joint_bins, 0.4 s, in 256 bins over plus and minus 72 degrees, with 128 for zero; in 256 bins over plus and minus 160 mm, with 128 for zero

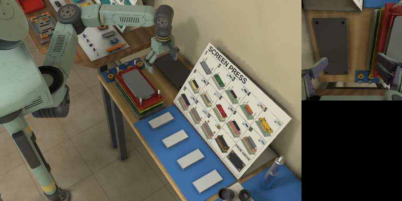R joints -60 101 83 100 78 95 47, 723 74 87, -1 0 -100, -100 -2 1, 120. Torso joints 530. Camera 154 -799 1099, 32 55 -77, 86 -51 -1

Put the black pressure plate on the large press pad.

140 123 135 105 134 125 139 255 128
